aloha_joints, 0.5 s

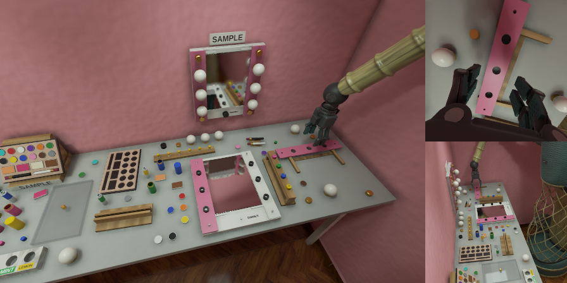R joints 122 52 3 98 -65 -32 -59, 620 -594 899, -1 0 -100, -96 27 1, 71. Torso joints 845. Camera 255 126 1541, 62 -32 -72, -46 -89 0
[2.137, 0.913, 0.058, 1.703, -1.132, -0.555, -1.034, 0.63, 0.845]

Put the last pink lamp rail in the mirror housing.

[2.113, 0.913, 0.067, 1.691, -1.129, -0.545, -1.039, 0.63, 0.845]
